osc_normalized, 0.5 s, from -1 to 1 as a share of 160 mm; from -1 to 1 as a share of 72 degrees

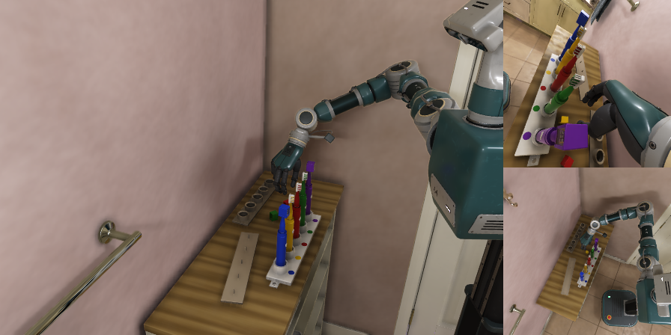R 400 -405 1012, 0 0 -100, 64 77 0, 39, tips 14 20 124, 23 73 126, 6 74 126, -10 40 66, -22 39 59. Base. Camera 489 792 1703, 2 -89 -46, -100 -3 1

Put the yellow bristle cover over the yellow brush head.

[-0.001, 0.007, -0.515, 0.002, -0.001, 0.273, 0.19, 0.000, 0.000, 0.000, 0.000, 0.000, 0.000, 0.000, 0.000, 0.000, 0.000, 0.000, 0.000, 0.000, 0.000, 0.000, 0.000, 0.000, 0.000]
